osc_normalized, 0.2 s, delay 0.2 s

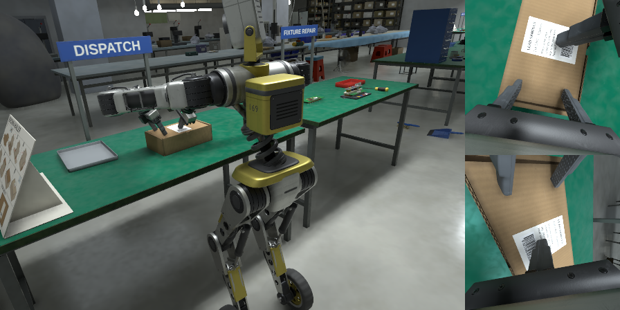R 514 85 99, 59 8 -80, 79 11 60, 0. L 518 191 99, 8 -42 -91, -99 -14 -2, 78. Base. Camera -812 664 552, 77 -50 -40, -56 -82 -4

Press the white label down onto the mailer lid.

[-0.066, -0.009, -0.004, 0.000, 0.000, 0.000, 1.00, 0.000, 0.000, 0.000, 0.000, 0.000, 0.000, -0.43, 0.000, 0.000, 0.000]
